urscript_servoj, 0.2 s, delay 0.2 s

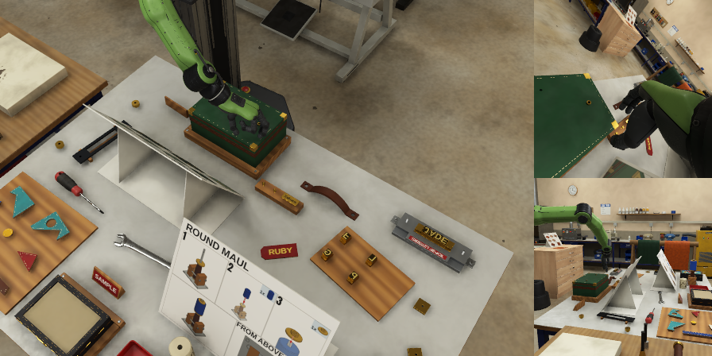R joints -46 101 80 20 78, 452 -541 986, 13 -9 -99, 91 41 8, 53, tips 15 13 124, 23 81 126, 6 81 125, -10 40 66. Torso joints 794. Base. Camera 1038 -1348 2150, -32 49 -81, 85 53 -1
servoj([-0.8111, 1.7642, 1.3982, 0.3509, 1.3629])
rq_move(114)
set_thumb([0.015, 0.013, 0.124])
set_index([0.023, 0.081, 0.126])
set_middle([0.006, 0.081, 0.125])
set_ring([-0.010, 0.040, 0.066])
set_torso([0.794])
set_base([0.000, 0.000, 0.0000])

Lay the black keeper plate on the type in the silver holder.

servoj([-0.8897, 1.7358, 1.0789, 0.9814, 1.3937])
rq_move(115)
set_base([0.000, 0.000, 0.0006])
